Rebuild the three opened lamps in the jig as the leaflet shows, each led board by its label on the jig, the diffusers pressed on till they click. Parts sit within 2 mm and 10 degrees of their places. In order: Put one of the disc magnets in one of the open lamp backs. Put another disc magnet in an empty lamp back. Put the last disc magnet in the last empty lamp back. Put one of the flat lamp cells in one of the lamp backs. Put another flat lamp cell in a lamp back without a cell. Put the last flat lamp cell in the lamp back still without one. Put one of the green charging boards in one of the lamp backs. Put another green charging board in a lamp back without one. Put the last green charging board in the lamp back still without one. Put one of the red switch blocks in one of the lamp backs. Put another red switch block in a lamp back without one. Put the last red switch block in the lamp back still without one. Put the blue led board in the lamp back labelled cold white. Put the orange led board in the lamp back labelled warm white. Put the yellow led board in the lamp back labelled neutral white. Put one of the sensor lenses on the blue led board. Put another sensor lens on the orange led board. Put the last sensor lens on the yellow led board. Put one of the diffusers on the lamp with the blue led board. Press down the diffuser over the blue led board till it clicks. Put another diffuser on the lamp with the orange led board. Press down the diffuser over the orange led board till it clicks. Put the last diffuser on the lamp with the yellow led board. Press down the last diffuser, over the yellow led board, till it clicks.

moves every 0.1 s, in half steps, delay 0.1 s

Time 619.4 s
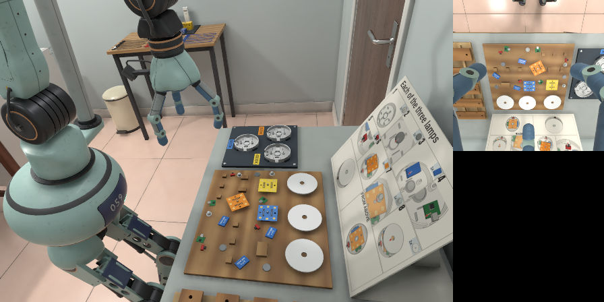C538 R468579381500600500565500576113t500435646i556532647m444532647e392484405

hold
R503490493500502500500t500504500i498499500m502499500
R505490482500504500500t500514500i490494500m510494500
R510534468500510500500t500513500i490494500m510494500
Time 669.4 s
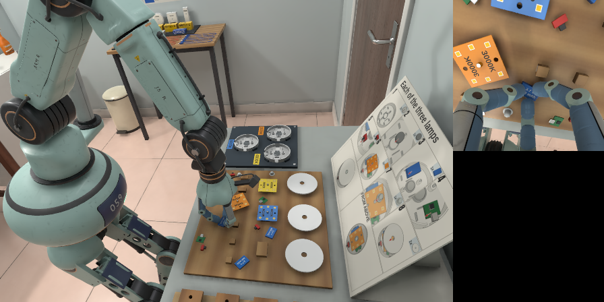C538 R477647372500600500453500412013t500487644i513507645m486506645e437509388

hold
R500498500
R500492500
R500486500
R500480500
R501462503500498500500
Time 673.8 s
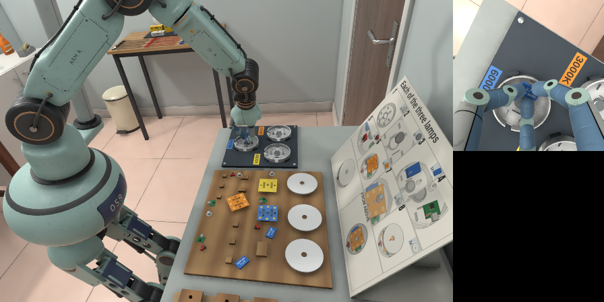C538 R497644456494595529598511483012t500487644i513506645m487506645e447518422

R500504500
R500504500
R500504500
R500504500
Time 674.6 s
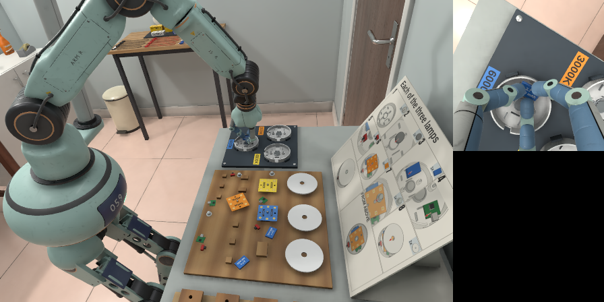C538 R497645456494595529598511483012t500487644i514506645m487505645e448519422

Rt500503499i493498497m507498497
Rt500499501i498501500m502501500
R500496500t500496502i501503501m499503501
R500490500497500501500t500491502i506506501m494506501
R499480502484500498500i507506501m493506501
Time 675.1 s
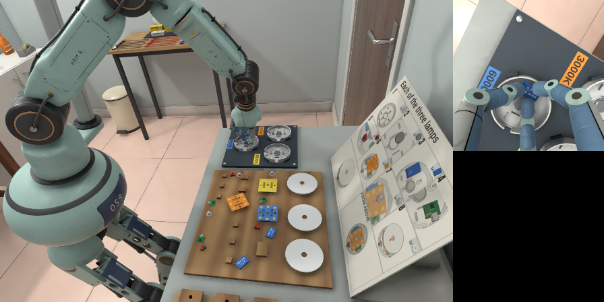C538 R497644456494596529598511483015t500484646i514507646m486507646e448519422

R499470502470500495500i505503501m495503501
R500458504464500493500i502501500
R500454504466500493500
R501470503479500494500
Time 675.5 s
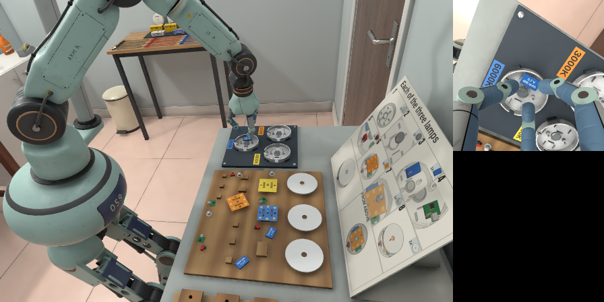C538 R497637456497600509598504481029t500478647i519511647m481511647e443515426

R502490501
hold
hold
R505504504510492506500t500497500i502501501m498501500
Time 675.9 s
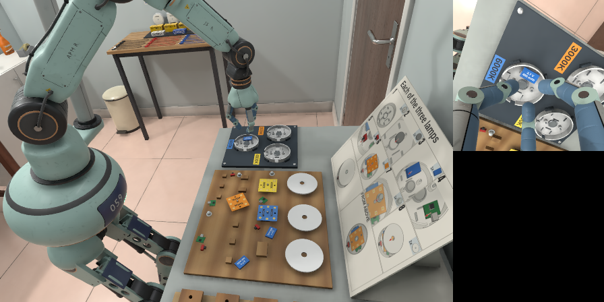C538 R498635456499600503598501481029t500478647i519511646m480511647e441513428

R510508508522482510500
R514512508525478512500i502501500
R514512508525478512500
R509514504525480514500
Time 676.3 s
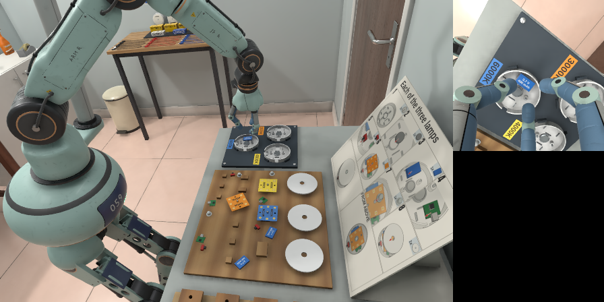C538 R500636458491598517599510495033t500475647i521512647m479512647e444516426

R506516500525482514500
R504512501516488508500
hold
hold
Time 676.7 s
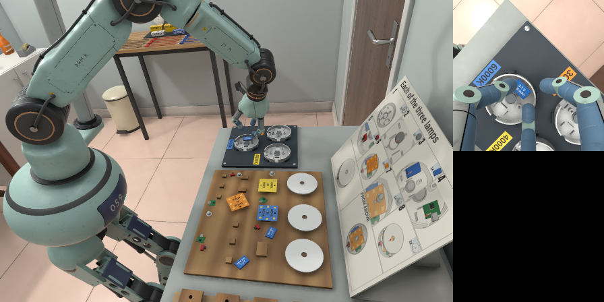C538 R501639459481594528598517508034t500475647i522513646m479512647e450523423

hold
hold
R499504497
R498508499501502498500
R498512499
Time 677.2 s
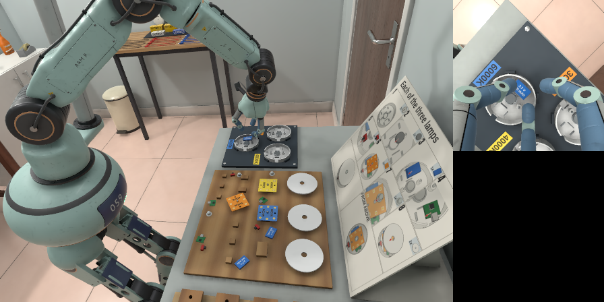C538 R500639459481594528598517507034t500475647i522513646m479512647e450523423

R500512500
R500510500
R500508500
R500508500
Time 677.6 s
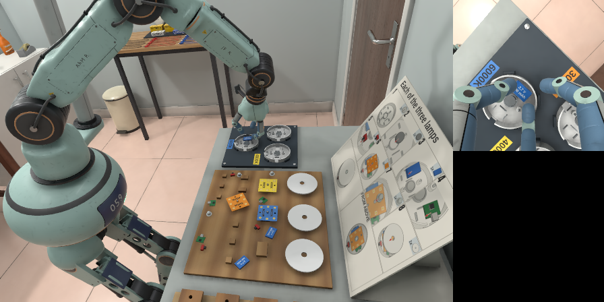C538 R500642459482594529598517507034t500475647i522513646m479512647e451524423

R500508500
hold
hold
R500500500
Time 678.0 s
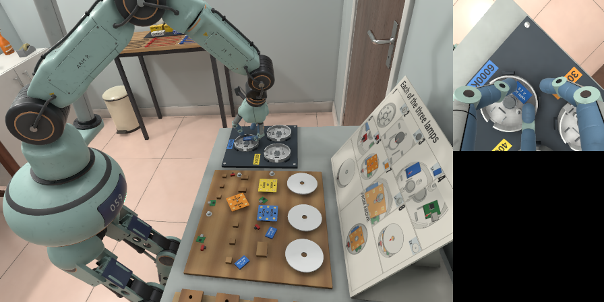C538 R500643459482594529598517507034t500475647i522513646m479512647e451525423

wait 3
R497500501
R496500500
R496500500
R496500500
R493500502
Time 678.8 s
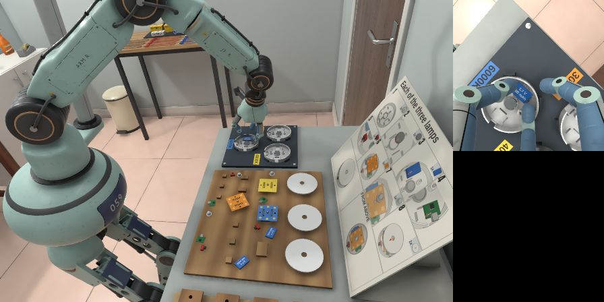C538 R500643459482594529598517507034t500475647i522513646m479512647e451524423

hold
hold
Rm500499499
Rm500498499
hold
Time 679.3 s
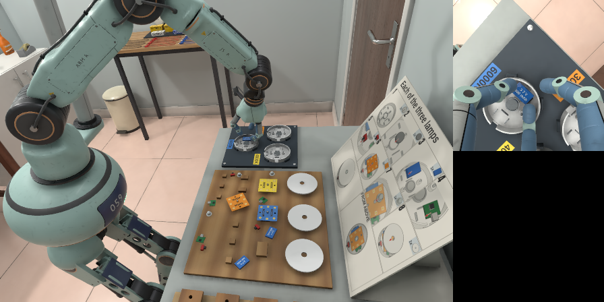C538 R499643459482594529598516507035t500475647i522513646m478514647e451524424

R500496500494500498500t500497500i503501500m497500499
R499486502484500492500
R497480501476500484500i502501500m498501500
R496478499474500484500i501501500
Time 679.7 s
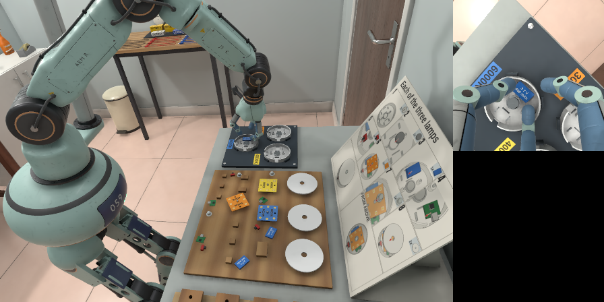C538 R499642459485596523599514506038t500473647i523513646m476513646e449522425

R495480496474500484500
R496482494474498484500
R498486495479498488500
R499494497490500494500
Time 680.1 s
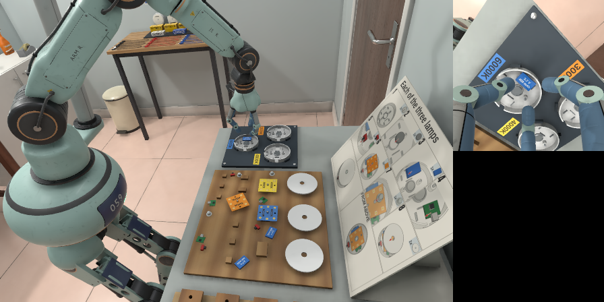C538 R498638457497600505600503505040t500472647i524514647m476514646e443515429

hold
R500500500
hold
R500488496t500505500i496498500m504498500
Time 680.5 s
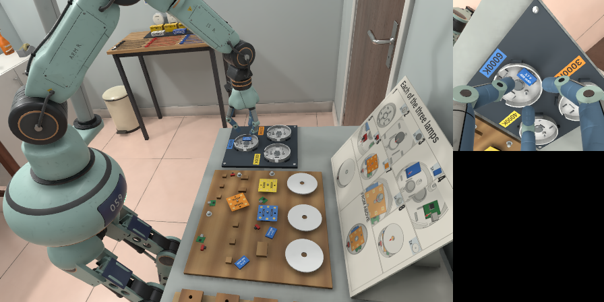C538 R498637457500600500600500505040t500472647i524514647m476514646e442515430

R499464487
R496460460500496500500i496498500
R492474420499488502500t500504499i496498499m504498499
R492490392499482502500t500510496i488493494m512493495
